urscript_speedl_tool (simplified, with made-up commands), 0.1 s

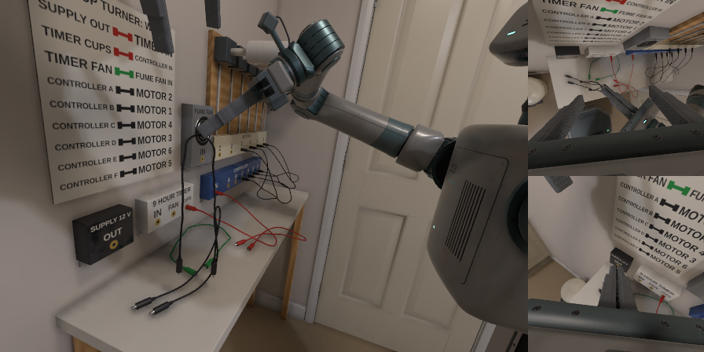R -104 41 453, -75 64 -14, -18 0 98, 2. L -124 -111 413, 0 85 52, 29 -50 81, 128. Base. Camera 403, 3 25 97, 99 -10 0

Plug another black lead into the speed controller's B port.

right: speedl(in_tool([-0.032, 0.060, -0.052, 0.07, 0.07, -0.05]), a=5)
right: rq_move(254)
left: speedl(in_tool([0.001, -0.003, -0.001, 0.00, 0.00, 0.00]), a=5)
left: rq_move(0)
set_base([0.000, 0.000, 0.00])
